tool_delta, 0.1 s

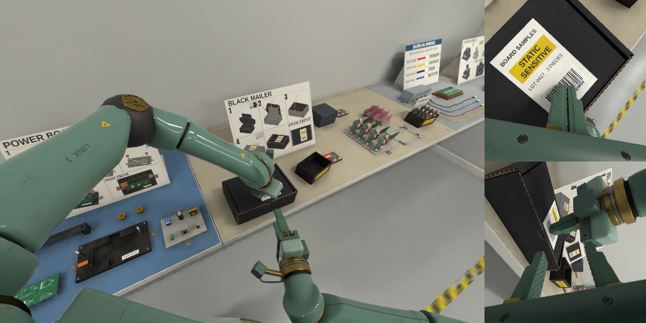R 101 503 257, -12 17 98, -7 -98 16, 50. L 88 547 387, 26 91 33, 80 -1 -60, 0. Base. Camera 635, 0 72 70, 100 0 0

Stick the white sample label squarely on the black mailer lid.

R500500500 L508500482500500500505 B500500500
